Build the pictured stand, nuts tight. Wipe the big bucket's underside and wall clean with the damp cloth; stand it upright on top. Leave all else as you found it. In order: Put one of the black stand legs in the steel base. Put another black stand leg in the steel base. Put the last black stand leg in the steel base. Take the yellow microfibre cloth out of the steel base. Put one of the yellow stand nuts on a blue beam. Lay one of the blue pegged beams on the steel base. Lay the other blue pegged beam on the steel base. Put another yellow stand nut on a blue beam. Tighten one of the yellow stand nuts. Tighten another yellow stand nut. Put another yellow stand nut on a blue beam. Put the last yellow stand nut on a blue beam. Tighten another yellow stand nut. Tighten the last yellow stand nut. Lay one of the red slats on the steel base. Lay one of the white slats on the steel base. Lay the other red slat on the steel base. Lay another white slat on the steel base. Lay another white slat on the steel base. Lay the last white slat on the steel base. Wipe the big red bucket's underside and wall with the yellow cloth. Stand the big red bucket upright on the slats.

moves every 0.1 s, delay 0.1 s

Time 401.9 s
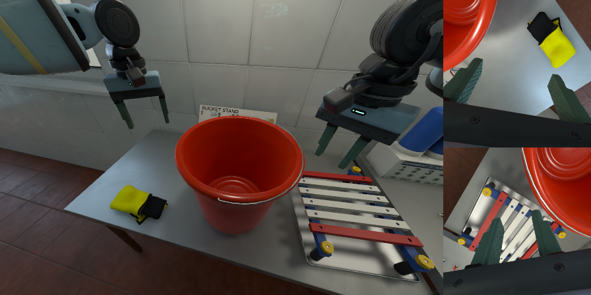C540 R556559306500600501440499580037e624523268 L446560340500600499406499467084e400514283 E500540

B500528519
B500526517
B499524516
B500522514
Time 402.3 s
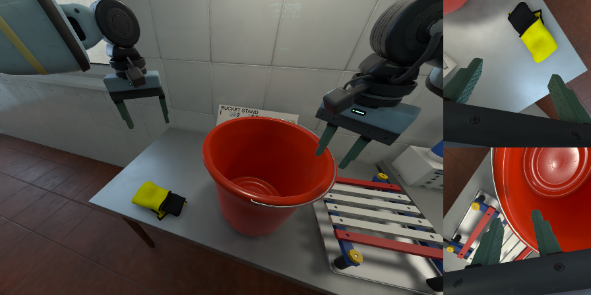C540 R556559306500600501440499580037e623523268 L446560340500600499406499467084e399514283 E500540

B500519513
B500516511
B500514510
B500512508
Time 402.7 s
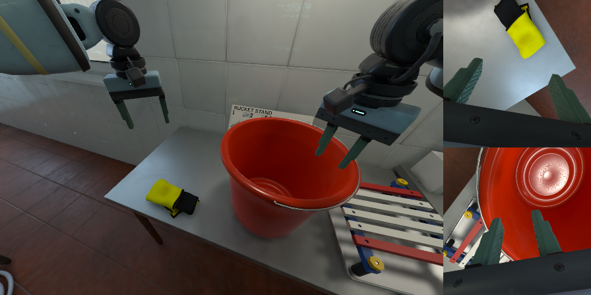C540 R556559306500600501440499580037e622523268 L446560340499600499406499467084e399514282 E500540

B500508505
B500505503
hold
hold
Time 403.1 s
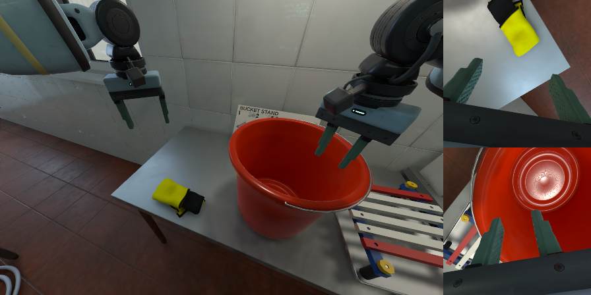C540 R556559306500600501440499580037e622523269 L446560340500600499406499467084e398514282 E500540

hold
hold
hold
L500517500
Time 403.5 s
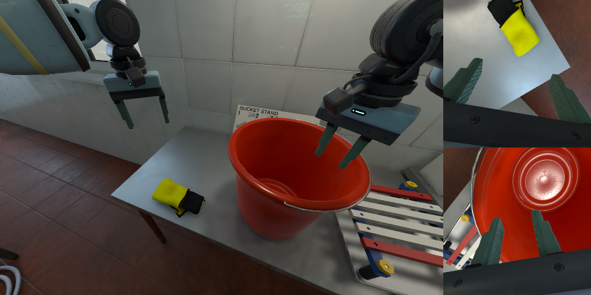C540 R556559306500600501440499580037e621523269 L446560340499600499406499467084e398514282 E500540

L501534501
L501544501
L502546501e494517504
L502549501e497516505
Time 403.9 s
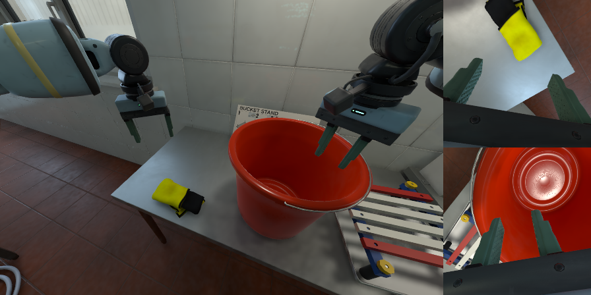C540 R556559306500600501440499580037e621523269 L447575340499600499406499467084e396520284 E500540

L502548501
L501549500500501500500
L501548501
L501549501e502520507
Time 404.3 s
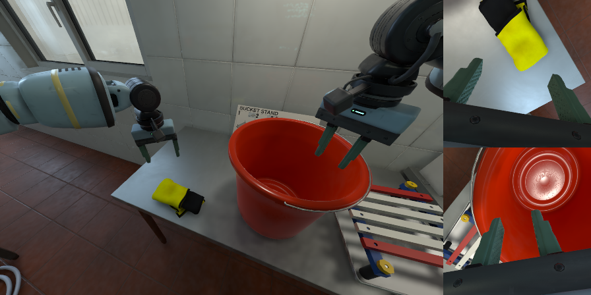C540 R556559306500600501440499580037e621523269 L448596341499600499405499468084e395528287 E500540

L502549500
L502547500
L502546501
L501540501
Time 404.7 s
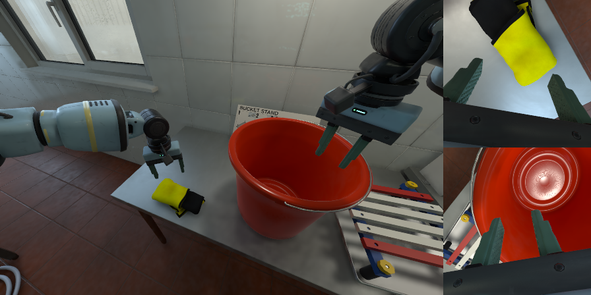C540 R556559305500600501440499580037e621523269 L448617340499600499405499468084e396538290 E500540

L501530501e505513504
L501516500e502505501
Le501500500
hold
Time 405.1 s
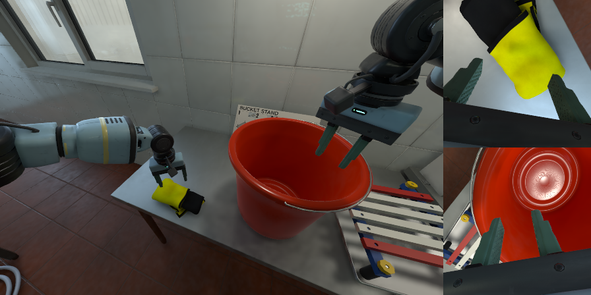C540 R556559305500600501440499580037e621523269 L449628341499600499405499468084e398544292 E500540

hold
R493502501502507500530 L498516500
R486504501504514499500 L497532500
R483505501505516499500 L497540500
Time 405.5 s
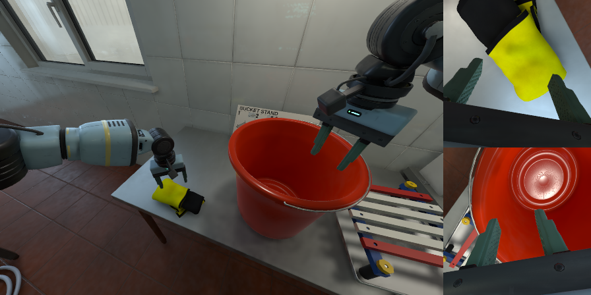C540 R554560306500600503446498584052e620523270 L448633341499600499405499468084e398546292 E500540

R482504502506517499500 L497538500
R482504501506518500500 L498532500e505516502
R483504501506518500500 L499525500501500499500e505512502
R483504501505517499500 L499521500
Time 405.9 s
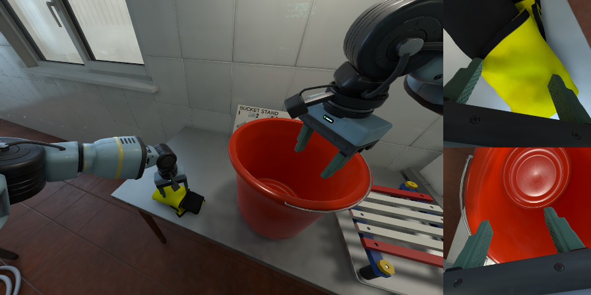C540 R546562306503599511469491595067e616520273 L447648341500600499405499468084e401555293 E500540

R483505501505517499500 L499519500
R482506501505518499500e483489508 L500512499
R483504501506518499500e482487507 L500504500500500500490
R483504501506517500500e482489507 L500503499500500500490
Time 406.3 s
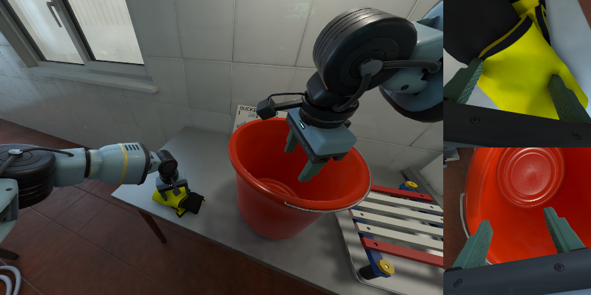C540 R539564307508598516492485598067e609516277 L447654341500600500405500468084e402559293 E500540

R483504502505517500500 L500503500500500500490
R484505502505518499500 L499503500499501500490
R483504501506518499500 L499503500500500500490
R483504501506517499500 L499503499500500500490
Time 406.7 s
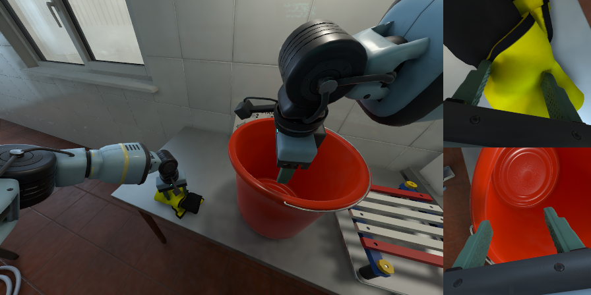C540 R532566307514597521519476595067e600511280 L447654341500600500405500469065e402559294 E500540

R483504501506517500500 L499502499500500500490
R483505501505517500500 L500503499500500500490
R483504501505517499500 L500503500499500500490
R483504501506517499500 L499503500499500500490
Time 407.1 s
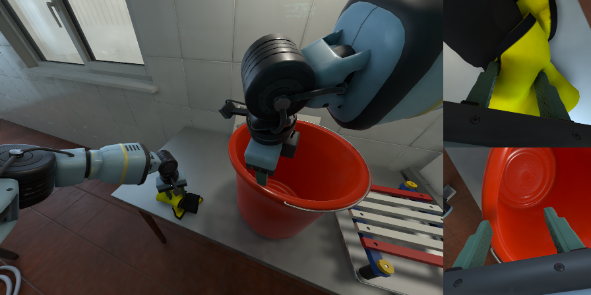C540 R523568307522594525545468583067e589508284 L447654341500600500405500469041e402559294 E500540

R483504501506518499500e472491503 L499503499500500500490
R484504500505518499500e472492502 L499503499500500500490
R484504500505517500500e473493501 L499500499500500500490
R485505500505515500500e475497502 L499484499500500500490
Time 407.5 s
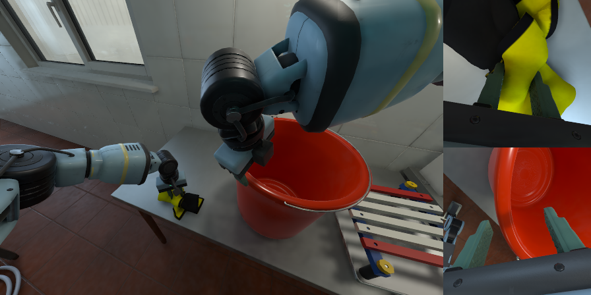C540 R516570307530592525565461565067e576504285 L447654341500600500405500468028e402559294 E500540

R487503500504512499500 L499465500500500500490
R493501500502507499500 L500452500500500500490e489473496
R498500500 L500449499499500500490e492470496
L501455500499500500490e494474496
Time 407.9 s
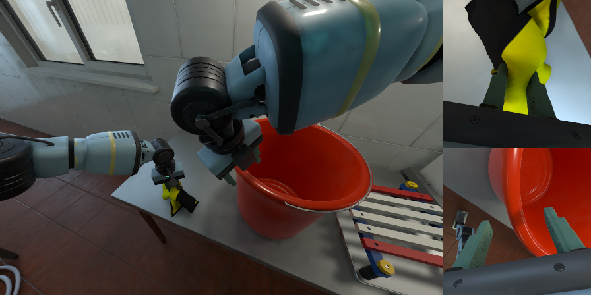C540 R512570307535590525574457552067e567503286 L447638340500600500405500468023e398551292 E500540

R501501500500500501500 L501465500500500500490
L500482500
L500493501
hold
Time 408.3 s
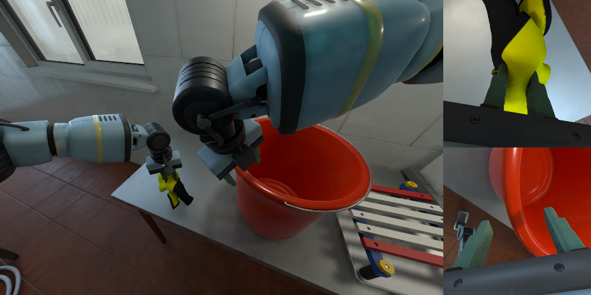C540 R512571307534591525574458552067e568503286 L447626341500600500405500468023e396543290 E500540

R500500500 L500500500
hold
hold
hold
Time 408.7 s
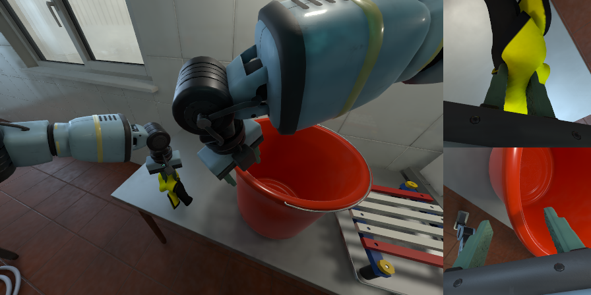C540 R512571307534591525574458552067e568503286 L447626341500600500405500468023e396543290 E500540

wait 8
R505512501
R510523503
R511525505
R509523505
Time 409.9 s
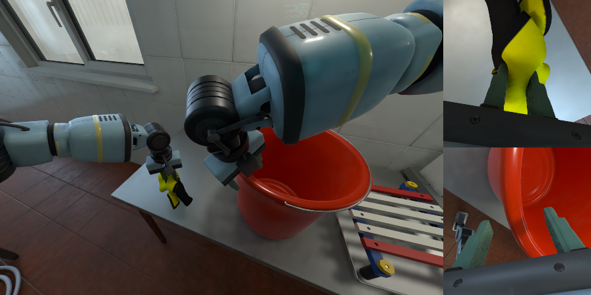C540 R515577308534591525574458552067e569505287 L447626340500600500405500468023e396543290 E500540

R508522505
R508522506
R508522506
R508519505
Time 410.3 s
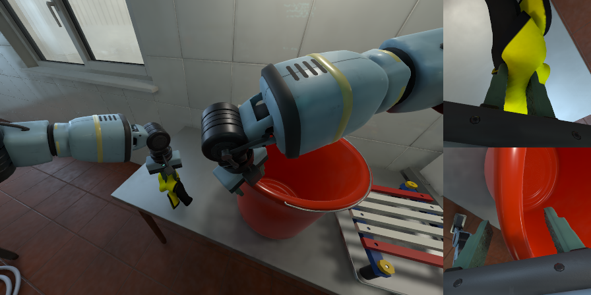C540 R518587311534591525574458552067e571511290 L447626341500600500405500468023e396543291 E500540

R504511503
hold
R500500500
R500500500500500500460
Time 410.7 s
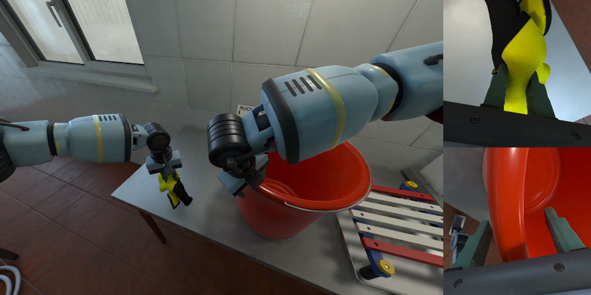C540 R520591312534591525574458552067e572514291 L447626340500600500405500468023e396543290 E500540

R500500500500500500460
R500500500500500500460
R500500500500500500460
R500500500500500500472
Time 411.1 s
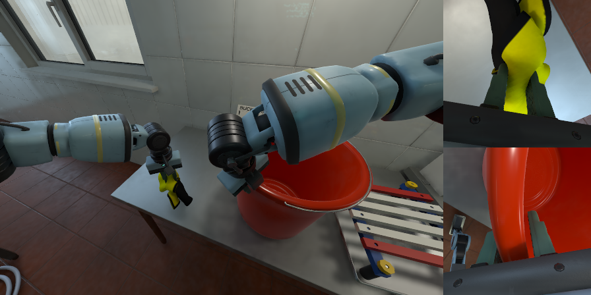C540 R520591312534591525574458552026e573514291 L447626341500600500405500468023e396543290 E500540

hold
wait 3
R501486500500500500500e501491495 L501493498498501493500
R501472500499501501500e507485491 L502486495497500486500
R502458500499503503500e513483488 L502481494497500483500
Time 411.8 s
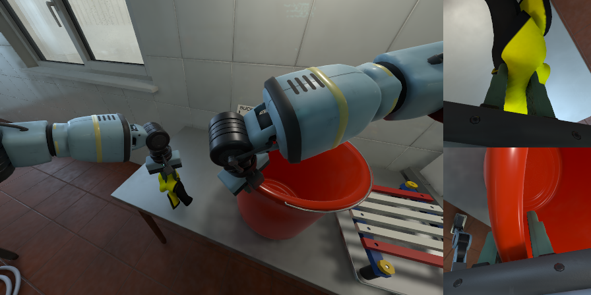C540 R520589311532592523575460553026e574513290 L447625340504600499405503469023e394543289 E500540

R503451498499504503500e512481486 L502481493497500482500
R504448499498504504500e514481485 L503480494497499481500
R504451499498505506500e514485486 L503481494497500481500
R505454499497506508500e516488486 L502480494497500481500
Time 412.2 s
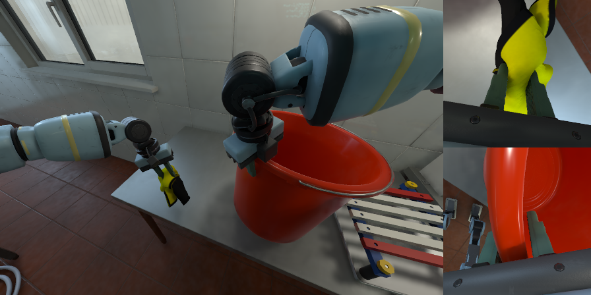C540 R521571311522597513581474552026e583507286 L448617338529595494409526467022e385545284 E500540

R505457499496505508500e514491488 L502480493496499481500
R505458499496505509500e513493489 L502479494496499481500
R504462499497506509500e512494490 L502480494497500481500
R504466499497506509500e512496491 L502479494497500481500
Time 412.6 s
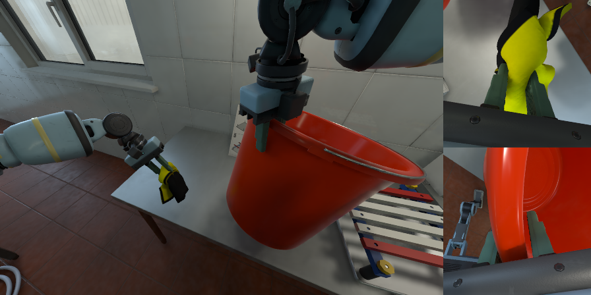C540 R523552310505600502589495546026e591505281 L449608335554583490420548464022e378549278 E500540

R504468500497506510500e511497492 L501478494497500481500
R505472500496506510500e512500493 L501479494496499481500
R505474500496505510500e511500493 L501478494496499481500
R504476500496505510500 L501478494497500481500
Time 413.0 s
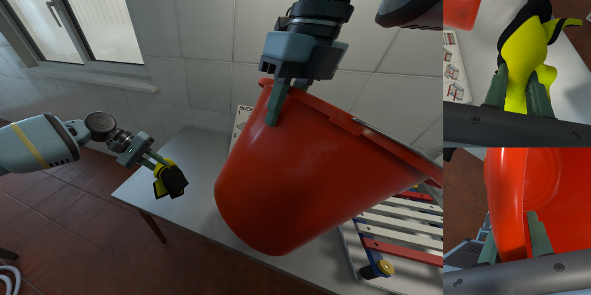C540 R525538310485599495592516537026e598505277 L450598333575565487436566461022e373553273 E500540

R504477499497506511500 L501478494497500481500
R504480499497506512500 L500477495497499481500e494520490
R505482500497506512500 L500477494496499481500e496525490
R504484500497506512500 L500478494496499481500e497525491
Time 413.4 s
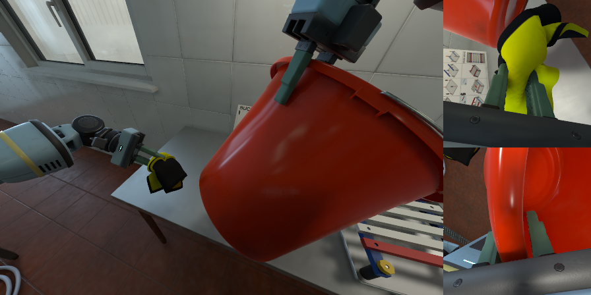C540 R526530310468594490590533529026e604507275 L451590330588545485453578458022e370559269 E500540

R504485500497506512500 L499477495497499480500e498524491
R504487500497505513500 L498478494496499480500e499525490
R504487500497505513500 L498477495497500481500e502524492
R504490501497506514500 L499480495497500483500e503522494
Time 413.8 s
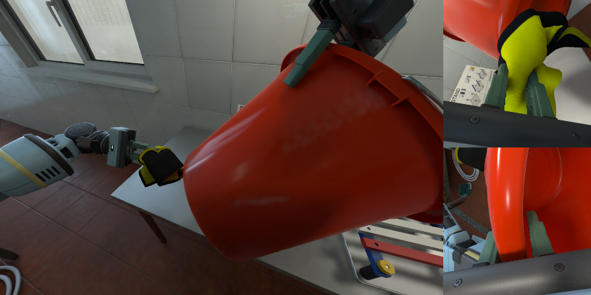C540 R528523310446584490582554518026e611512272 L450578328598514484480586452022e369569265 E500540

R505491501497506514500 L499484497497499486500e502519494
R505491501498505515500 L500490498498500491500
R505493500499505515500
R505497501499506514500
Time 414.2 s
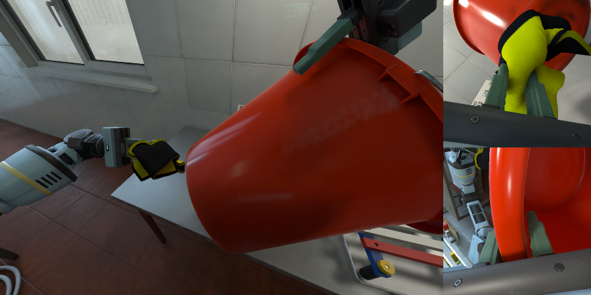C540 R530520310429570492569571509025e619518268 L450572326599495484496586449022e370576263 E500540

R505494501498506515500 L500500499500499499500
R505495501498505516500
R506497501500505514500
R506498501500506513500 L500499500
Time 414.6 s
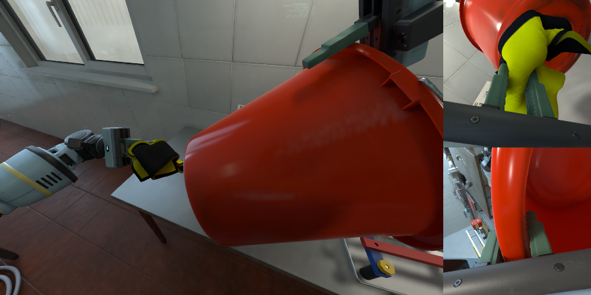C540 R532519311414552498552586502024e627526263 L450572326599494484497586449022e370577262 E500540

R506498501500506514500
R506499501500505514500
R506500502500505514500
R506500502501505513500
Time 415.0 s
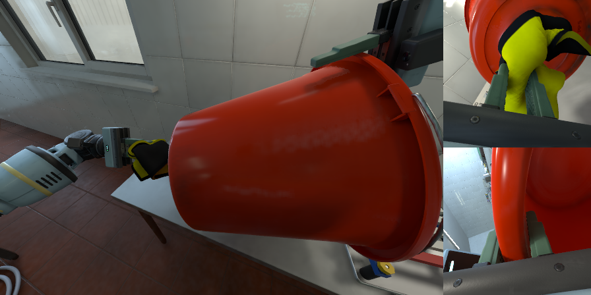C540 R534519312406532507532595499024e633534257 L450571326599494484497586449022e370577263 E500540

R506500501501505513500
R505500500501504511500
R504500500500502509500
R502498500500501506500
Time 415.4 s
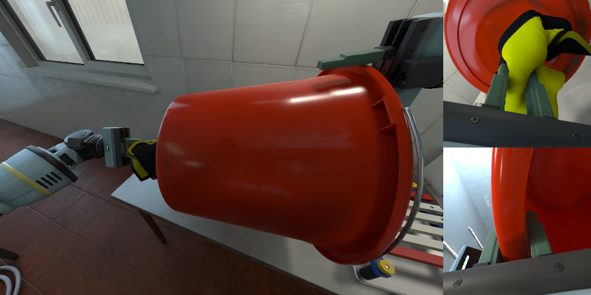C540 R537520313402515515515599499024e637541251 L450571326599494484497586449022e370577263 E500540

hold
R500497500
hold
hold
